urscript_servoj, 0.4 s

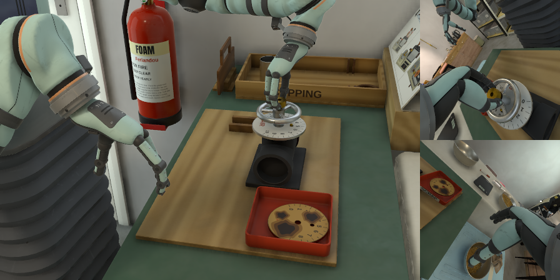R joints 31 32 -20 131 76 -139 96, 427 -178 236, 0 0 -100, 100 0 0, 81, tips 13 -10 103, 18 89 104, 3 90 105. L joints 55 42 -35 63 132 -111 -47, 525 225 175, 0 -1 -100, 25 97 -1, 21, tips 14 -22 104, 18 -55 106, 3 -56 105. Torso joints 313. Base. Camera 742 -618 599, -35 79 -51, 92 38 -5
servoj([0.5334, 0.5535, -0.3490, 2.2857, 1.3279, -2.4311, 1.6840]) # right
rq_move(0) # right
set_thumb([0.013, -0.010, 0.103]) # right
set_index([0.018, 0.089, 0.104]) # right
set_middle([0.003, 0.090, 0.105]) # right
servoj([0.9561, 0.7384, -0.6108, 1.1020, 2.3054, -1.9323, -0.8220]) # left
rq_move(188) # left
set_thumb([0.014, -0.022, 0.104]) # left
set_index([0.018, -0.055, 0.106]) # left
set_middle([0.003, -0.056, 0.105]) # left
set_torso([0.313])
set_base([0.000, 0.000, 0.0000])

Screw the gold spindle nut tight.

servoj([0.5340, 0.5534, -0.3493, 2.2863, 1.3291, -2.4329, 1.6858]) # right
servoj([0.8540, 0.8018, -0.5605, 1.2918, 2.1284, -1.6869, -0.5998]) # left
rq_move(176) # left
set_thumb([0.014, -0.020, 0.105]) # left
set_index([0.018, -0.057, 0.106]) # left
set_middle([0.003, -0.057, 0.105]) # left
set_base([0.000, 0.000, -0.0001])
